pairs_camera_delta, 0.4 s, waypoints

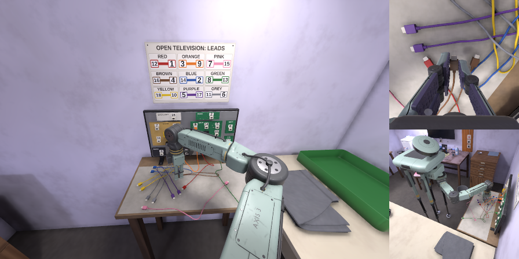R -86 234 672, 0 89 45, -41 -41 81, 13. Base. Head -3 27. Camera 566, 0 -89 -45

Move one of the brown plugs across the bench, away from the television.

position x=+14 y=+4 z=-46 rotation rx=-0.4 ry=-5.4 rz=-2.2 grip=-13
